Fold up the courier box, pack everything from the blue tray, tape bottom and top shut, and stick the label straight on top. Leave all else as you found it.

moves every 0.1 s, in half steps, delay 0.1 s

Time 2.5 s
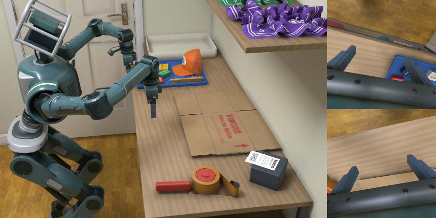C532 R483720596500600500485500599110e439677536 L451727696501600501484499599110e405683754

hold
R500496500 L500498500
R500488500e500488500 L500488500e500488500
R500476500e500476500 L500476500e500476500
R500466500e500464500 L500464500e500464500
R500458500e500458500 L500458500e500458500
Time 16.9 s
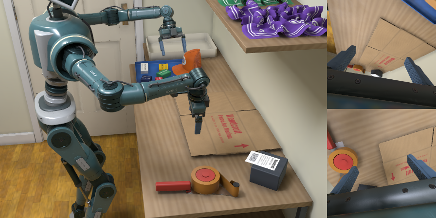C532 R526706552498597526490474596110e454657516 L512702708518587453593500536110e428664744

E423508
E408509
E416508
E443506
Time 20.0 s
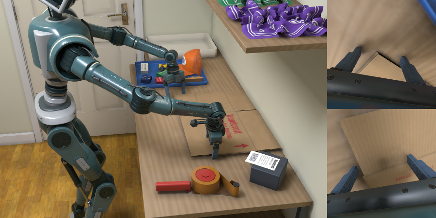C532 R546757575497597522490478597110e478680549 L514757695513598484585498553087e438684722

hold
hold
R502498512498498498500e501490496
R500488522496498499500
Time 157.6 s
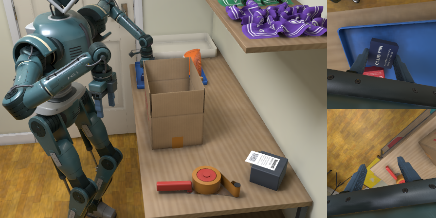C532 R446681532500600500538500592070e382658509 L474749735500600500520500598054e418656768

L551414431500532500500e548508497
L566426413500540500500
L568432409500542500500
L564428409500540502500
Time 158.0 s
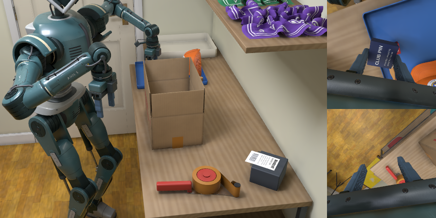C532 R446681531500600500538500592070e382658509 L484731721500600500542500591055e425657768

L562422415500538502500
L559412425504536502500
L555404433508534502500
L551396439510532504500
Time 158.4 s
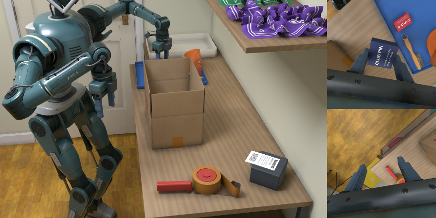C532 R446681531500600500538500592070e382657509 L498710703499600504567498574054e452654759

L549392441510532504500
L547392441508532504500e579458439
L543398439508532504500e571450435
L529416429510530504500
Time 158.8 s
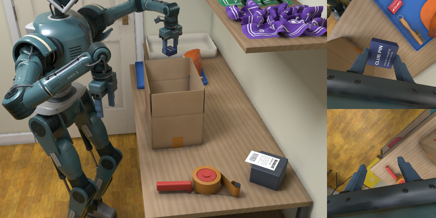C532 R446681532500600500538500592070e382657509 L508688691498599511583496556054e469645747

L512436416510530506500
L492460398508530506500e556458415
L476482384506528506500e548452409
L466496377506528506500e540442399
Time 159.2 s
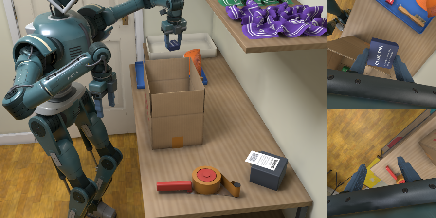C532 R446681532500600500538500592070e382658509 L507678670497598518593496537054e481636729

L462500375506528506500e536452391
L464508377506528506500e532472385
L468520379504526508500e528492385
L476538382496516504500e522508398
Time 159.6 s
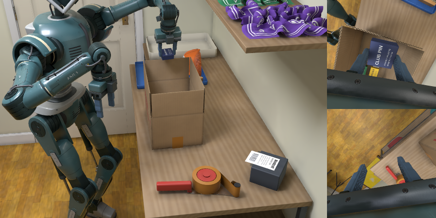C532 R446681531500600500538500592070e382658509 L500680644497597524598499518054e488629705

L484556386488508500500e516520416
L492574392484502498500
L498586394482500498500
L500592396480498496500
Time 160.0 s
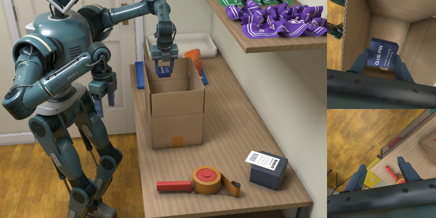C532 R446681532500600500538500592070e382658509 L498691624497599517599500514054e491633691

L502592398480498496500
L502596404480500496500
L502602416482500498500
L501610440488500498500
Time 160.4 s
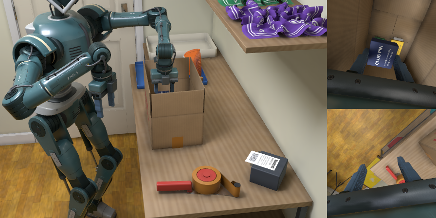C532 R446681531500600500538500592070e382658509 L498713601499600503599500514054e491648673

L501620462
L502628480
L502626492e488566476
L502600500
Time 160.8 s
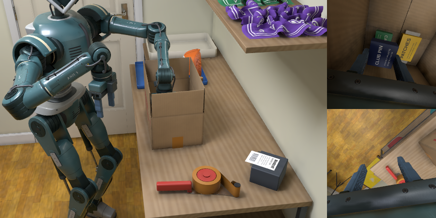C532 R446681531500600500538500592070e382658509 L498739595500600501599500514054e489663666

L502566502
L500532502
hold
hold
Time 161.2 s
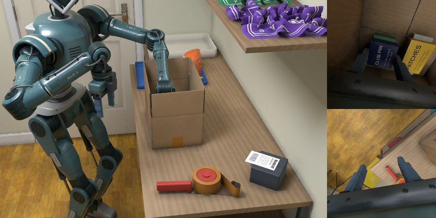C532 R446681532500600500538500592070e382658509 L498747595500600500599500514054e488667665

hold
L502506502500498500510
hold
hold
L500500500
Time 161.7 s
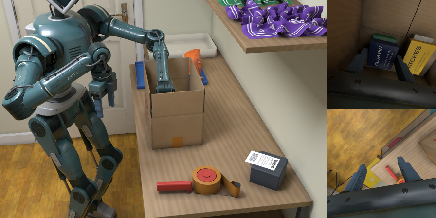C532 R446681531500600500538500592070e382658509 L499748595500600500599500514064e488668665

hold
hold
L500490502
L502446502
L502396502e514440518
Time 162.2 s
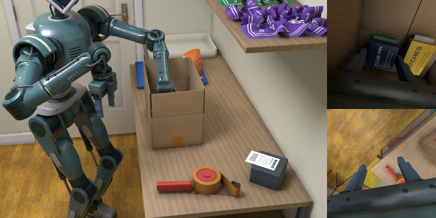C532 R446681531500600500538500592070e382658509 L498746596500600500599500515064e488666666

L502368504e512424522
Re498496500 L500368514e509424528
L501380534
L501398560
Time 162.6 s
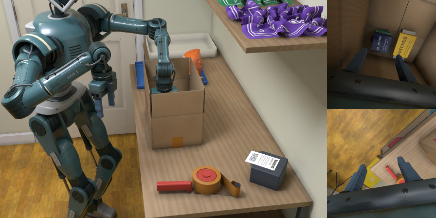C532 R446680531500600500539500592070e381657509 L499723597501600500599500515064e490653670

L503404582
L502414600
L502418608e496452610
L502422608
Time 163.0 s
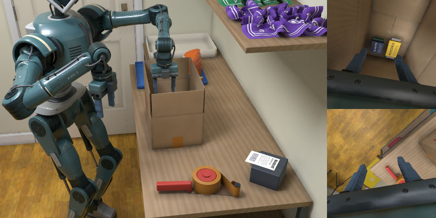C532 R446681531500600500538500592070e382658509 L498701615500600499599500515064e492641693

L504428610
L510438614
L518456620
L526472624502500500500e462500607
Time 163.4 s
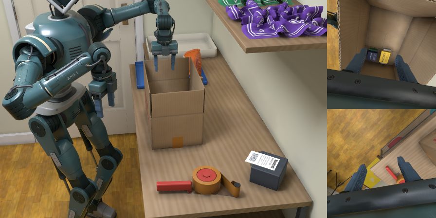C532 R446681531500600500538500592070e382658509 L499687635500600499599500515064e489637710

L534488627
L538496627
L538502627
L534508625
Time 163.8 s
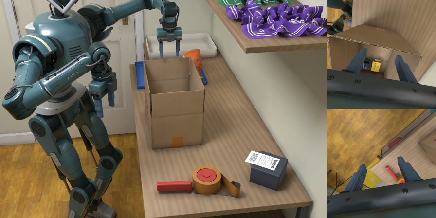C532 R446681531500600500538500592070e382658509 L506684665500600499599500515064e478641736

L524526616
L512546606502498500500
L496572592
L481590580
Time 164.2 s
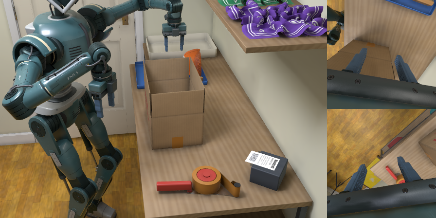C532 R446681531500600500538500592070e382658509 L510689686500600500599500515064e469646747

L473602575
L471606573
L467604575
L463598579500498500500
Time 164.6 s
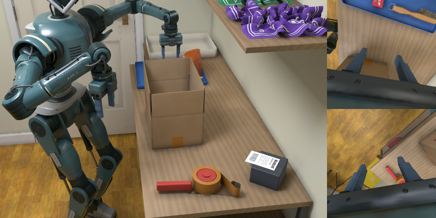C532 R446681531500600500538500592070e382658509 L505712704500600500599500515064e452654759

L460588587
Re500500502 L456580595e419514531
L454574601e416512526
L456566595500498500500e424508519
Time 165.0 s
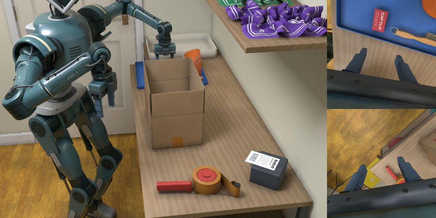C532 R446681531500600500538500592070e382658509 L496731722500600500599500516064e436657766

L471540561
L488514522
hold
hold
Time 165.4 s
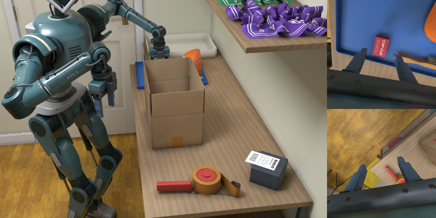C532 R446681531500600500538500592070e381657509 L491738733500600500599500517064e430657767

L500528492500502500497
L500556486
L500564486500502500497
L502556492
